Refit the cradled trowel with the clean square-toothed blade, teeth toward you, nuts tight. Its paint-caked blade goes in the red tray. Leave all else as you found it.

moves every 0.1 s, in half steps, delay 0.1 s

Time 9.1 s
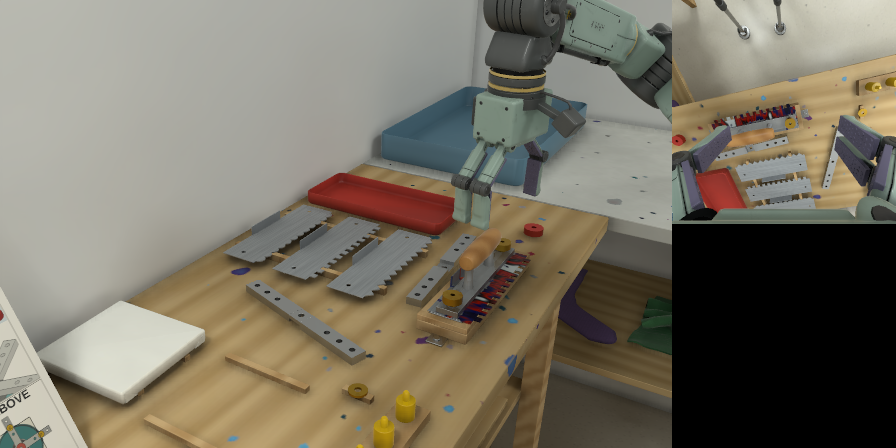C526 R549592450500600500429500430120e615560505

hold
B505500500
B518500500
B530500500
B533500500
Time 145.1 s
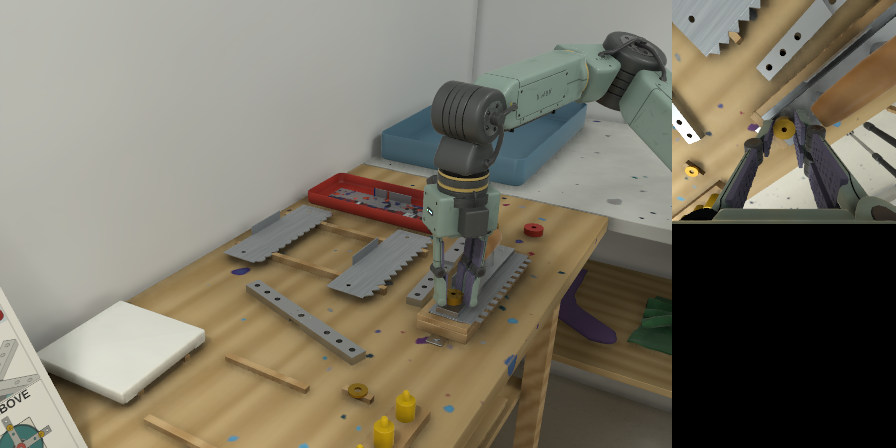C526 R537625456500600500598500519025e606565516

R500500500500604500500e507470490
R502500501500566500500
hold
hold
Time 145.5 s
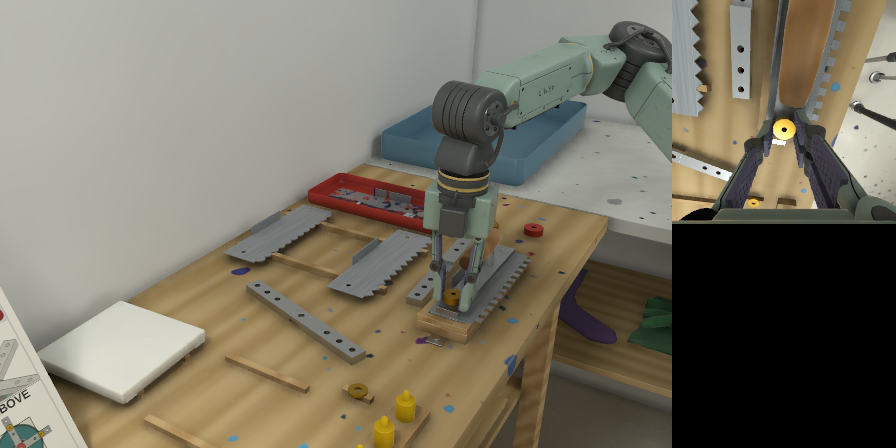C526 R537625456499600500592500460025e607561514

hold
R503500500501478498510
R503500500501452498507
R500500500500422500500
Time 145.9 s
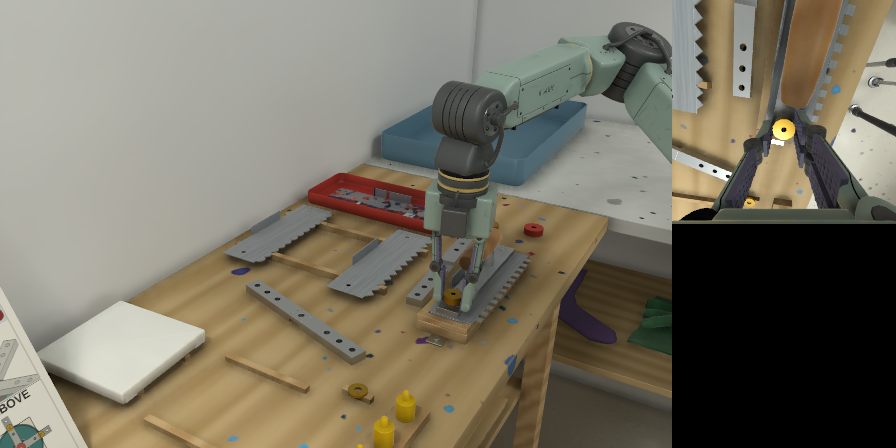C526 R538625456500600500596500470028e607561514

R498500499500400500500e488544513
R500500500500390500500
R500500500500390500500
R500500500500390500500
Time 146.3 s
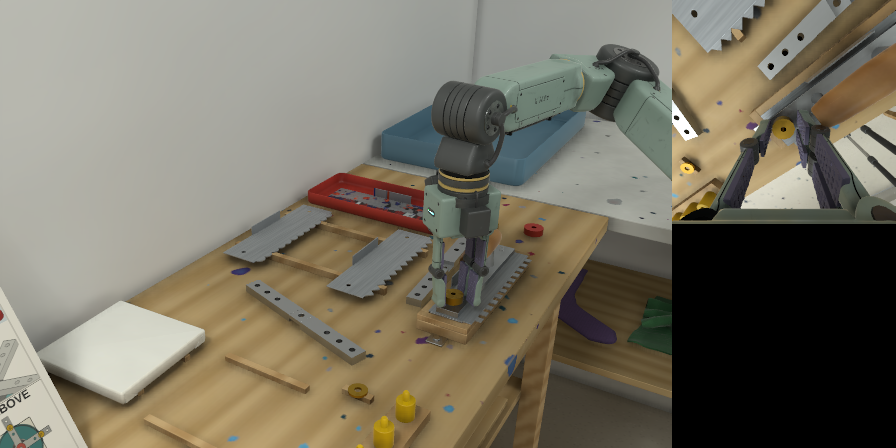C526 R538625456500600500591500542032e605570517

R500500500500388500500e485544506
R500500500500390500500
R500500500500392500500e497504500
R498500499500390500500
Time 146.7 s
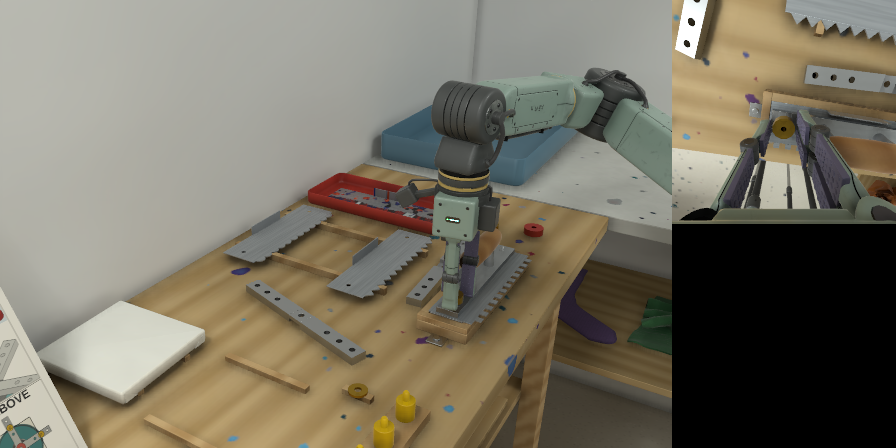C526 R538625456500600500530500595032e602579518

R500500500500388500500e500498500
R500500500500390500500e503494500
R500500500500390500500e500500500
R500500500500390500500e503494500
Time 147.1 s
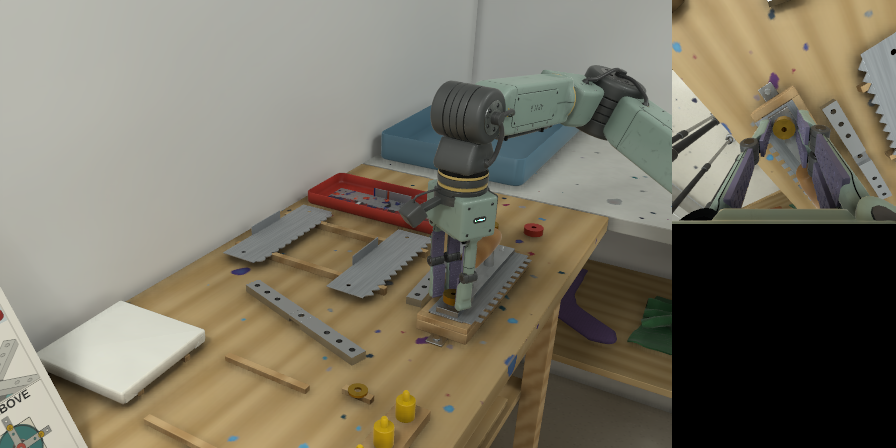C526 R538625456500600500449500586032e602578518

R500500500500390500500
R500500500500388500500e503492500
R500500500500388500500
R500498500500390500500e499506502
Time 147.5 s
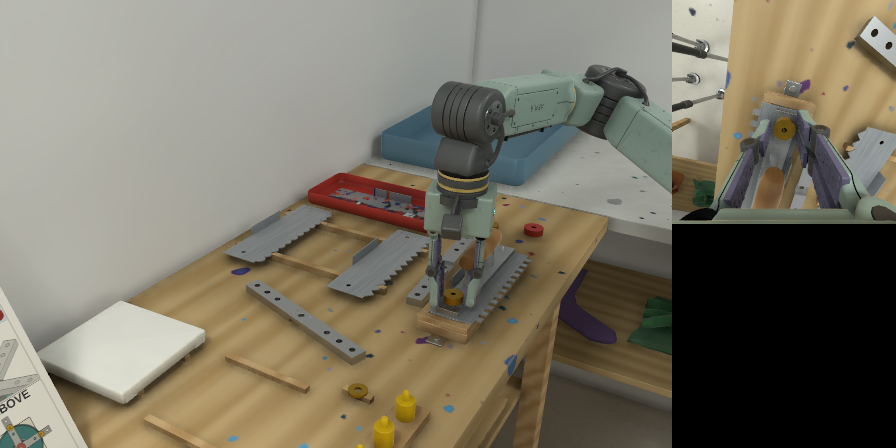C526 R537625456500600500402500520032e602577518

R500500500500390500500e502500501
R500500500500390500500e500500500
R500500500500390500500e503494500
R500500500500388500500e500500500
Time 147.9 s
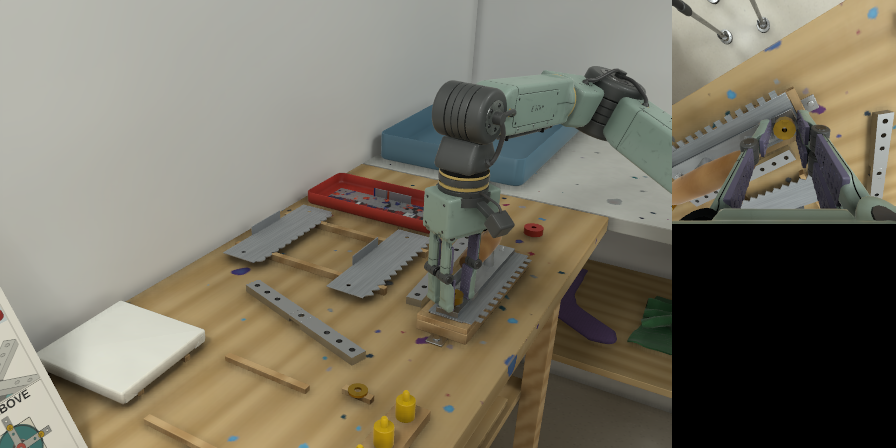C526 R538625456500600500420500441032e602578518

R500500500500392500500e497508500
R500500500500388500500e500500500
R500500500500388500500
R500500500500390500500e493522502
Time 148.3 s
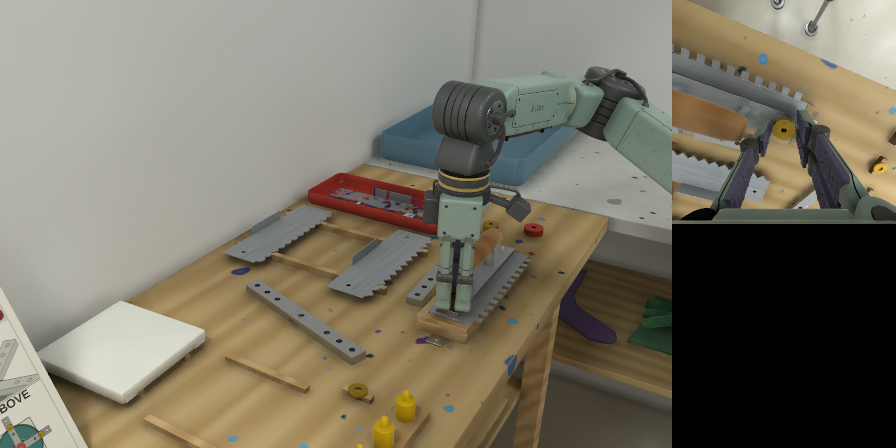C526 R538624456500600500490500401032e602578518

R500502500500398500500
R500500500500436500500
hold
hold
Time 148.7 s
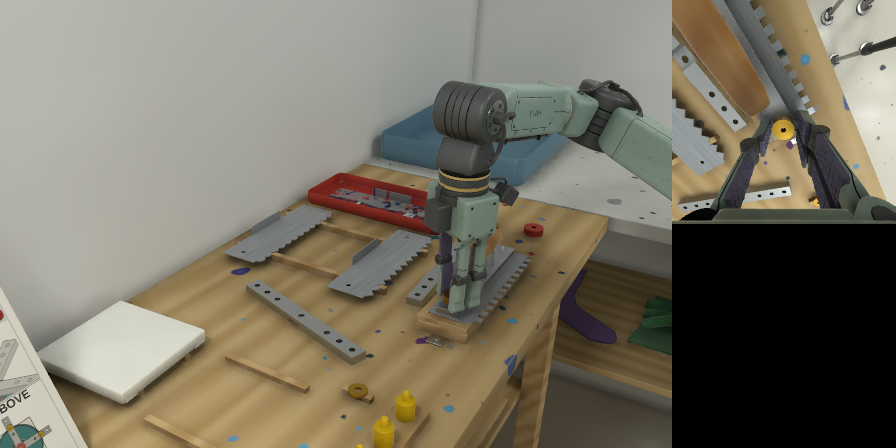C526 R538625456500600500547500412032e600583519

hold
R500500500500522500468
R500500500500548500500
R500500500500576500500
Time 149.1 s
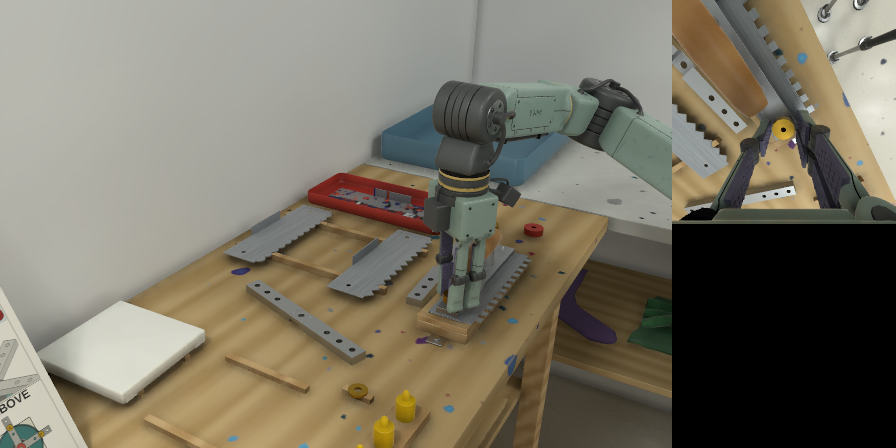C526 R538625456500600500537500407030e601582519

R500500500500600500500
R501500498500608500500
R501500498500610500500
R501500498498608499500
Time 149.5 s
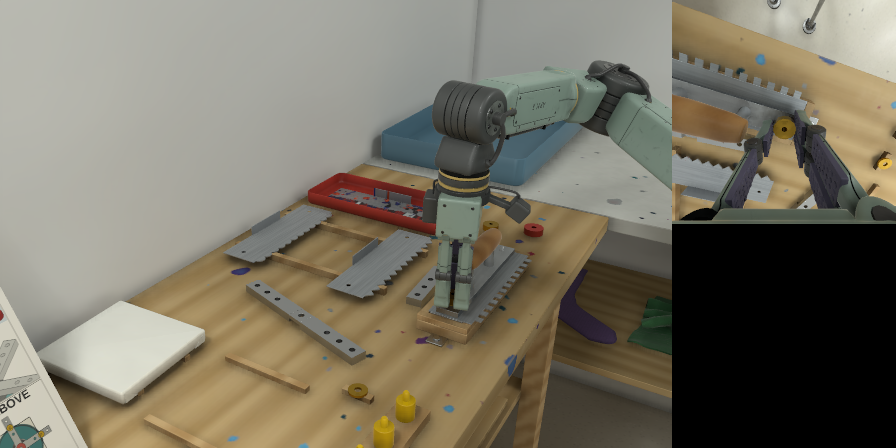C526 R537625457499600501465500406025e603576518

R501500498498610499500
R501500498500612500500
R501500498500610500500
R501500498500610500500e504486495
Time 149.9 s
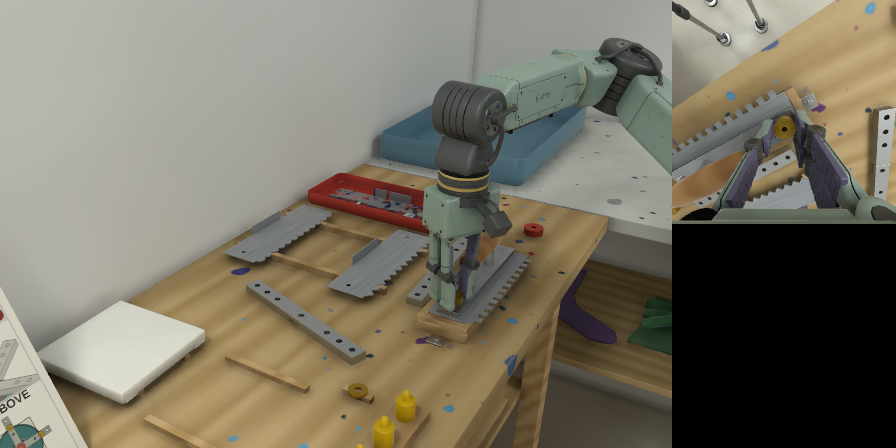C526 R538625457500600500407500463025e605567516

R500500497500610500500e500500500
R498500499500610500500e499504502
R498500499500612500500e500498500
R500500500500610500500e499504502
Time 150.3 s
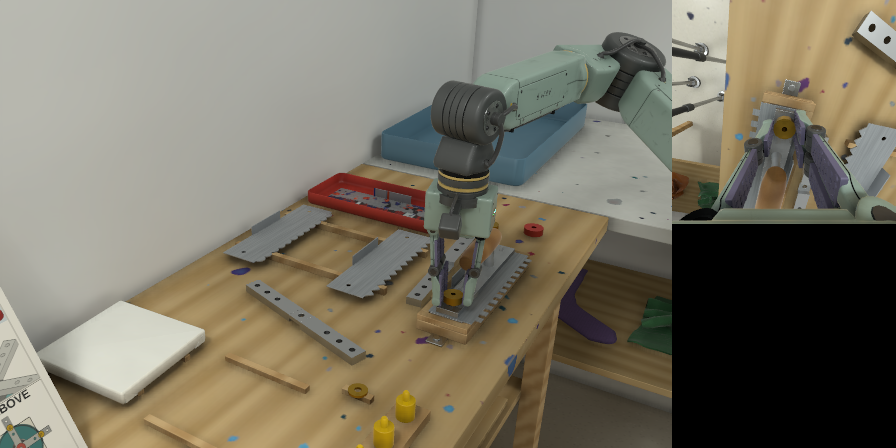C526 R538625456500600500410500544025e606565515

R500500500500610500500e502500501
R500500500500612500500e499506502
R500500500500610500500e502502501
R500500500500610500500e502502501
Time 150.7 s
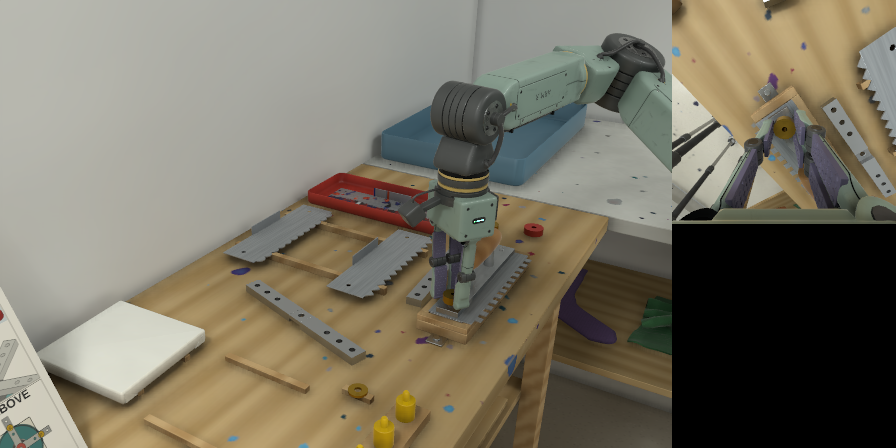C526 R538625456500600500472500596025e606565516

R500500500500610500500e504490498
R500500500500610500500e502500501
R502500501500610500500e503498500
R502500501500608500500e500508503
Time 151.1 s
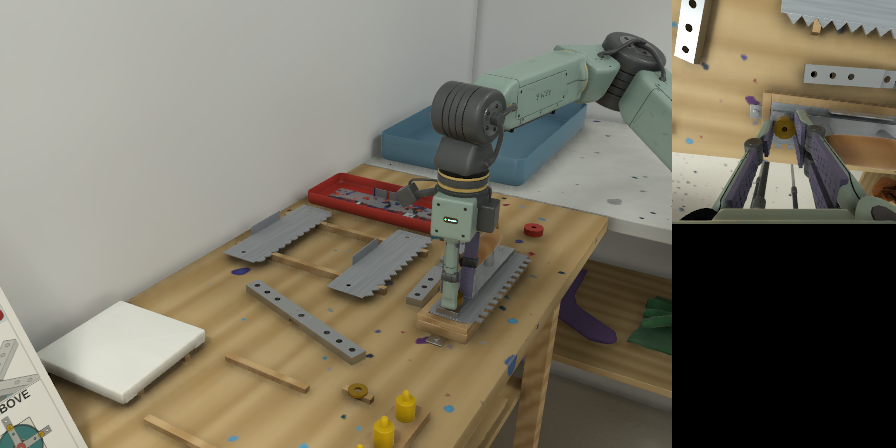C526 R537625456500600500552500586025e606565516

R502500501500610500500e503498500
R502500501500612500500e499506502
R502500501500610500500e503496500
R502500501500612500500
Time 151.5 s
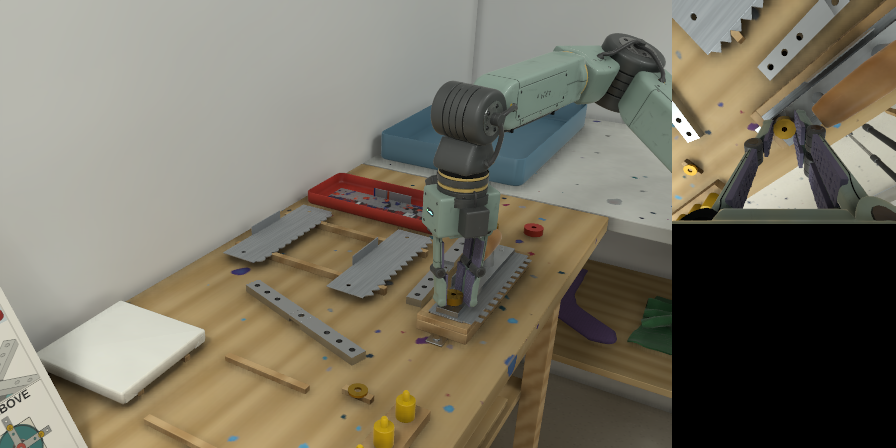C526 R537625456500600500598500520025e606565516

R502500501500606500500
R503500500500566500500
R503500500500522500500
hold
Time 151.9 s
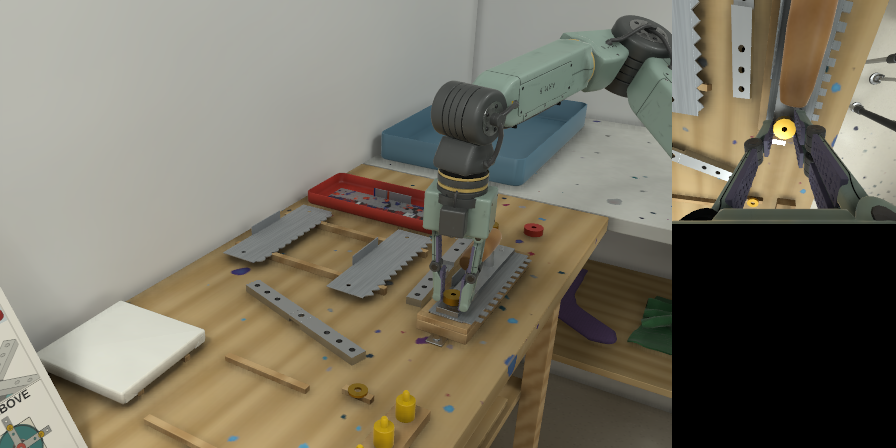C526 R537625456500600500592500461025e608559513

hold
R503500500500476500510e496516505
R503500500500450500507
R500500500500422500500
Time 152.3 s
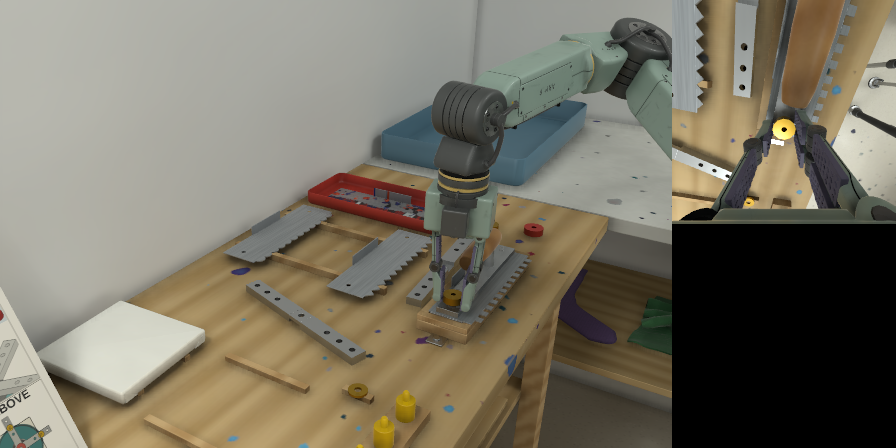C526 R538625456500600500596500471029e607560514

R500500500500402500500
R500500500500394500500e486544512
R500502500500390500500
R500502500500390500500
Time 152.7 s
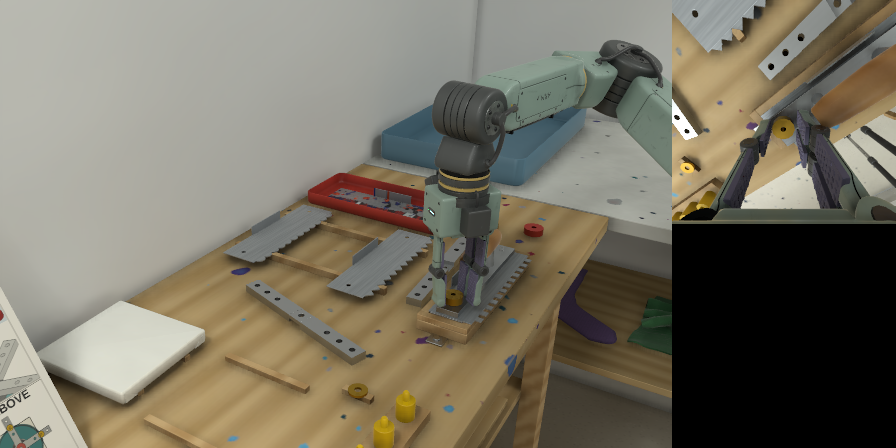C526 R538625456500600500591500542032e605568516

R500500500500388500500e485544506
R500500500500388500500
R500500500502388501500e492518501
R500500500502392501500e498498499
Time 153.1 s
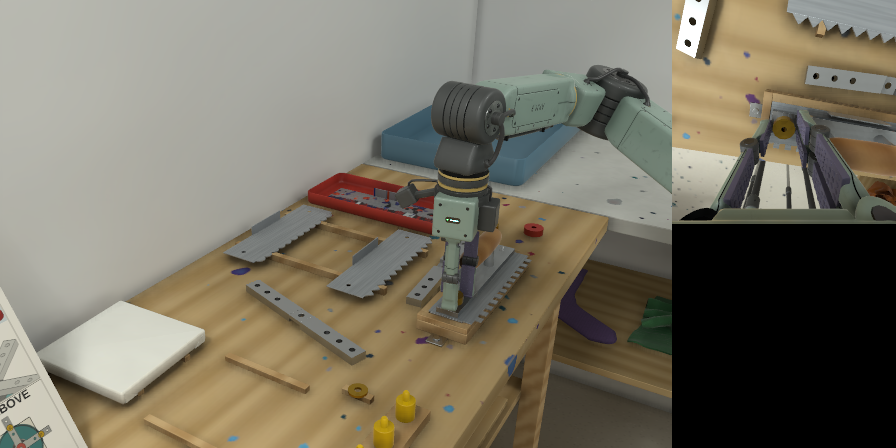C526 R538625456500600499529501596032e603577518

R500500500500390500500
R500500500500388500500e498500499
R500500500500390500500e498498499
R500500500500388500500e501492498
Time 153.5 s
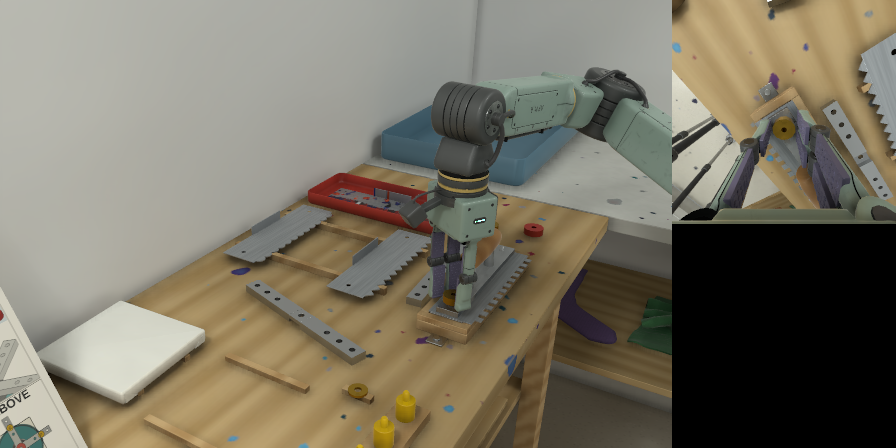C526 R537625456500600500449500586032e602578518

R500500500500390500500e501492498
R500500500500388500500
R500500500500390500500e500500500
R500500500500388500500
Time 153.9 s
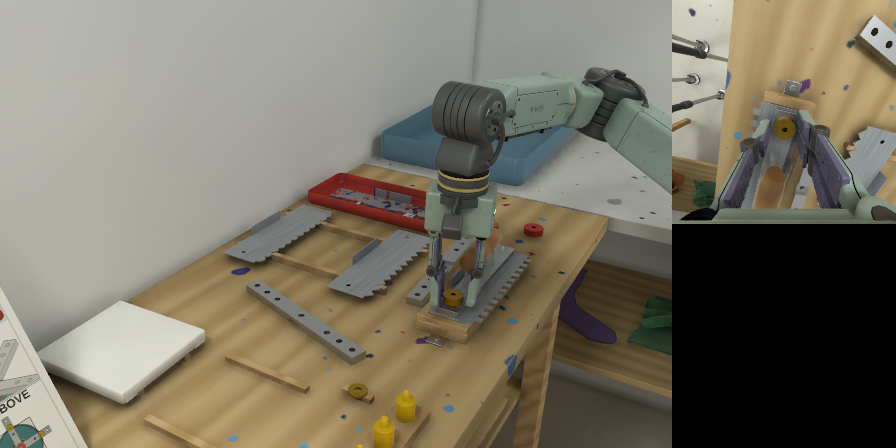C526 R538625456500600500402500520032e602578518

R500498500500392500500e500498500
R500500500500390500500e501492498
R500500500500392500500
R500500500500390500500e500500500
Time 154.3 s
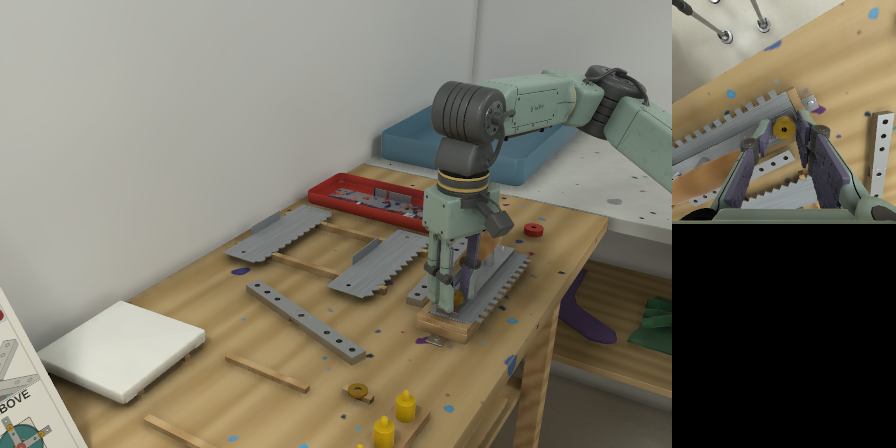C526 R538625456500600500419500441032e602578518

R500500500500390500500e503494500
R500500500500392500500e503492500
R500500500500390500500e500498500
R500500500500388500500
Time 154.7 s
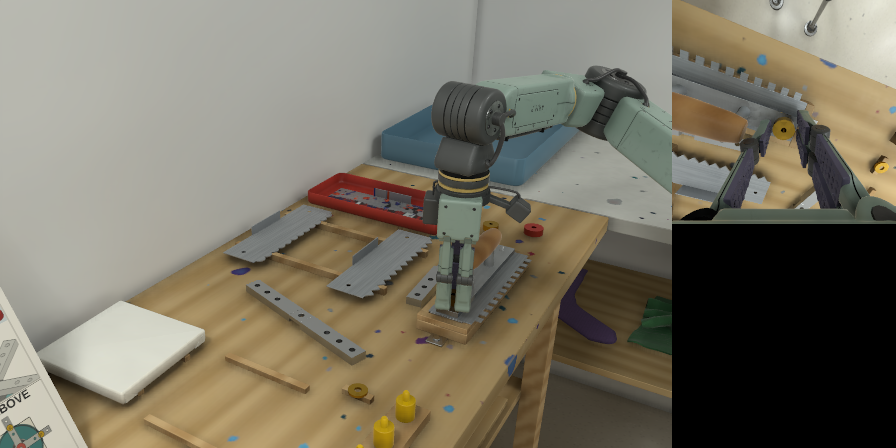C526 R537625456500600500488500401032e602578518

R500502500500396500500
R500502500500436500500
R500500500
hold
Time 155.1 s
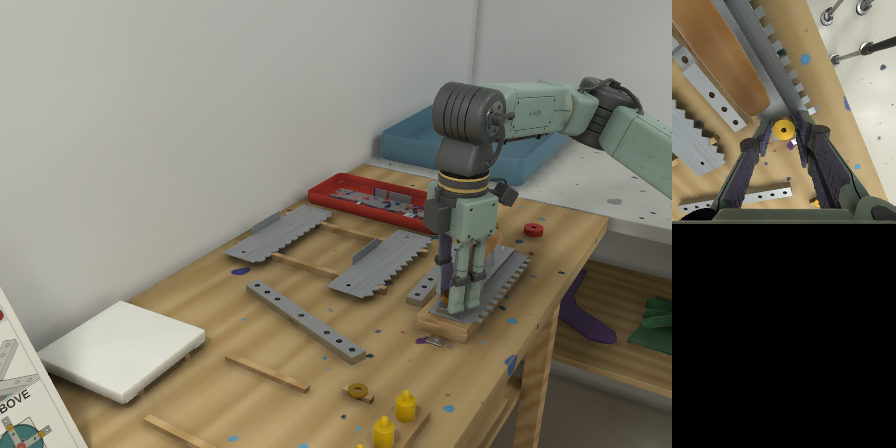C526 R538625456500600500547500412032e601582518

hold
R500500500500522500468
R500500500500548500500
R500500500500574500500
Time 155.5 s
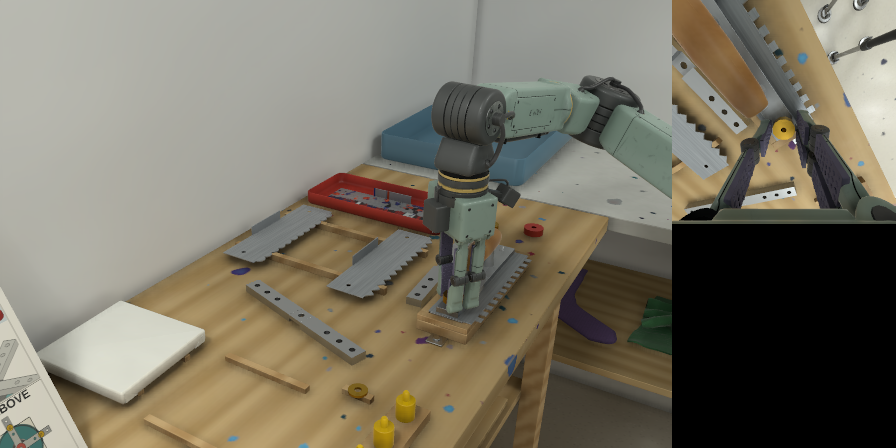C526 R538625456500600500536500407029e601581518

R501500498500594500500e514458495
R501500498500604500500
R501500498500606500500
R501500498500604500500
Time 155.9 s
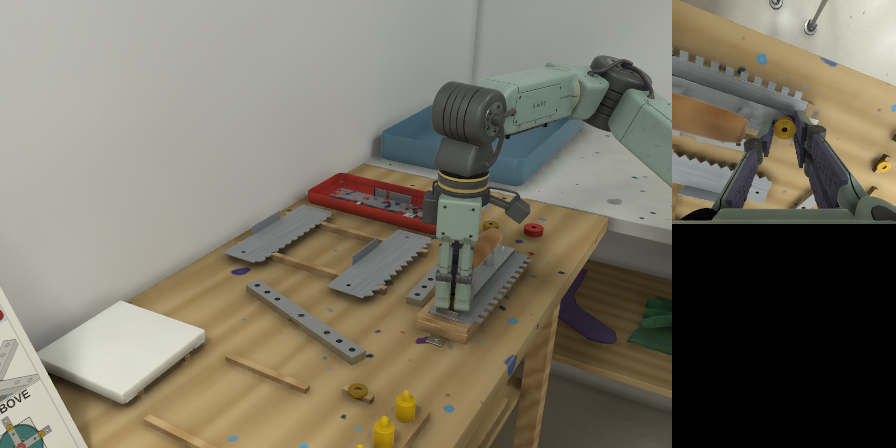C526 R537625457500600500467500406025e603574518

R501500498500604500500
R501500498500606500500
R501500498500604500500e502490497
R500500500500606500500
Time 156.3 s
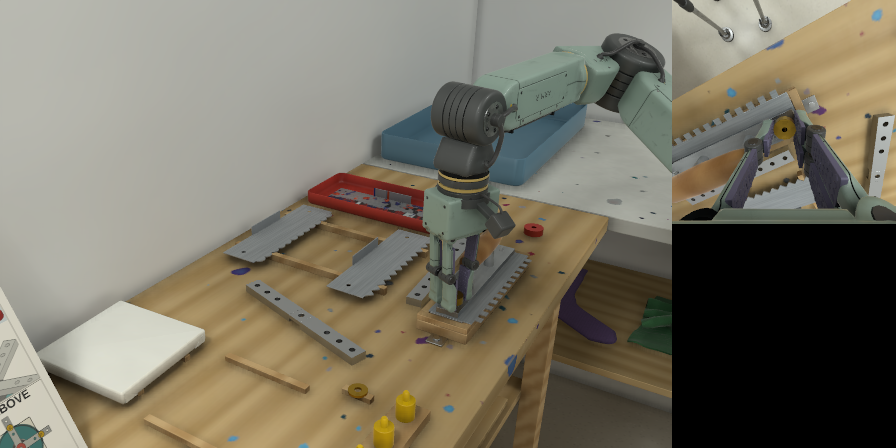C526 R538625456500600500410500457025e606565516

R498500499500606500500e499502502
R498500499500606500500e499504502
R500500500500604500500e499506502
R500500500500604500500e500506503
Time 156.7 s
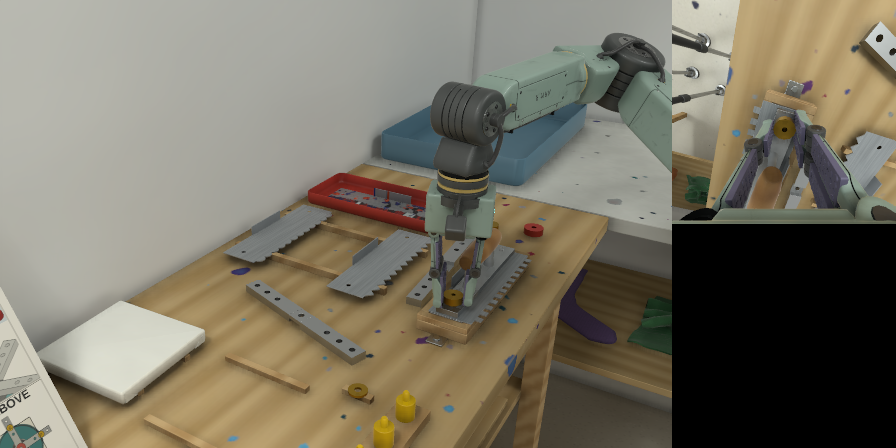C526 R538625456501600500406500534025e606565515

R500500500500606500500e503494500
R500500500500606500500e502500501
R500500500500604500500
R500500500500606500500e502502501
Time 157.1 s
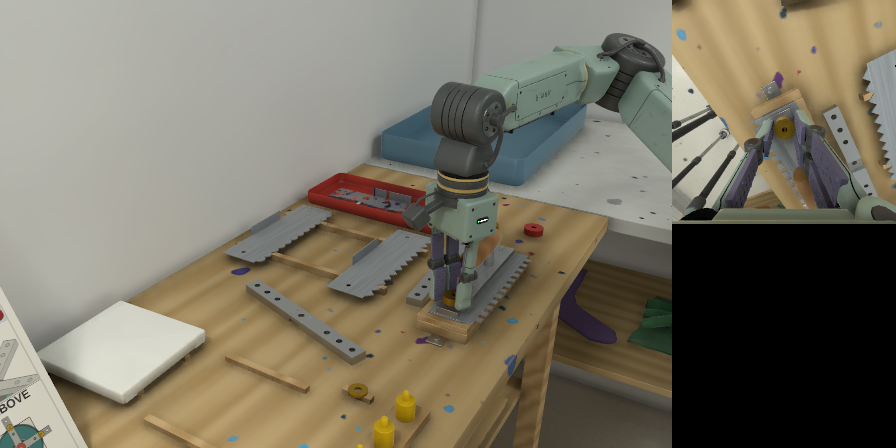C526 R538625456500600500458500591025e606565516

R500500500500606500500e502500501
R500500500500606500500e498510503
R502500501500606500500e503498500
R502500501500606500500e501498498
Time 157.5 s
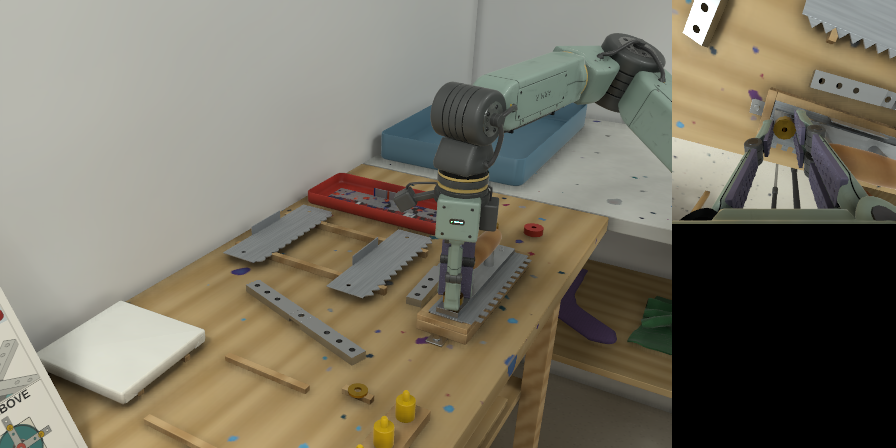C526 R537625456500600500535500594025e606565516

R502500501500606500500e501496498
R502500501500608500500e499504502
R503500500500606497500e497502500
R502500497498608499500e501490496
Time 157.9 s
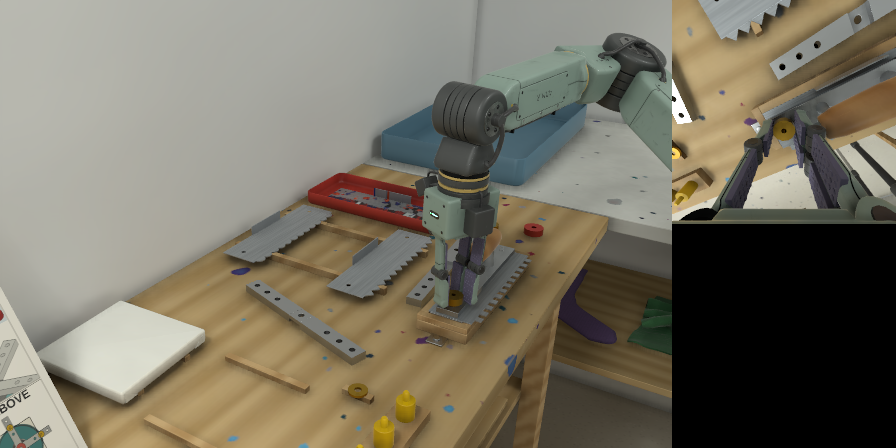C526 R537625457499600500591501542025e606565516

R502500497498600499500e498502499
R502500497498566499500
R501500496
R500500497500508500500e499504502
